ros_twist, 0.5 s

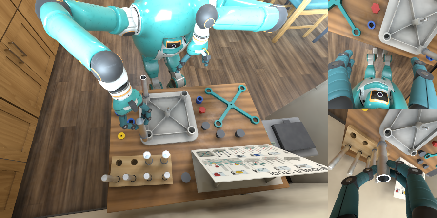R 570 -345 289, 32 12 -94, -35 94 1, 18, tips 0 -18 145, 12 17 146, -12 18 146. L 371 -23 246, 0 0 -100, 0 -100 0, 126, tips 0 75 145, 12 -74 147, -12 -74 147. Base. Camera 771 -358 787, -40 20 -89, 39 92 4

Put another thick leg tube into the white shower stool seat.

right_twist: {linear: {x: -0.039, y: 0.040, z: -0.044}, angular: {x: 0.00, y: 0.03, z: -0.01}}
right_gripper: {position: 0.004}
right_thumb: {thumb_x: 0.000, thumb_y: 0.000, thumb_z: 0.000}
right_index: {index_x: 0.000, index_y: 0.000, index_z: 0.000}
right_middle: {middle_x: 0.000, middle_y: 0.000, middle_z: 0.000}
left_twist: {linear: {x: 0.000, y: 0.000, z: 0.000}, angular: {x: 0.00, y: 0.00, z: 0.00}}
left_gripper: {position: 0.126}
left_thumb: {thumb_x: 0.000, thumb_y: 0.000, thumb_z: 0.000}
left_index: {index_x: 0.000, index_y: 0.000, index_z: 0.000}
left_middle: {middle_x: 0.000, middle_y: 0.000, middle_z: 0.000}
cmd_vel: {linear: {x: 0.000, y: 0.000}, angular: {z: 0.000}}
